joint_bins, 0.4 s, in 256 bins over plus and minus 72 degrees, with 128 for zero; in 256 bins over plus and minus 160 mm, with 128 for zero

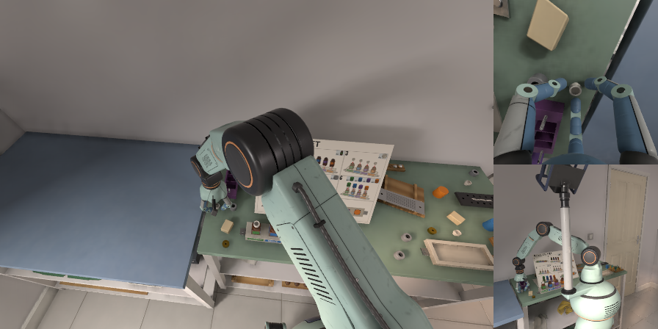R joints -41 55 86 -4 37 -30, 419 373 820, -1 -1 -100, 27 96 -1, 33, tips 0 -25 146, 21 12 147, -22 12 146. Torso joints 316. Base. Camera 44 218 1562, 62 7 -78, 11 -99 0

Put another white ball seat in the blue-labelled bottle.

128 128 128 128 128 128 45 128 132 128 125 126 128 132 126 128 128 128 128 128
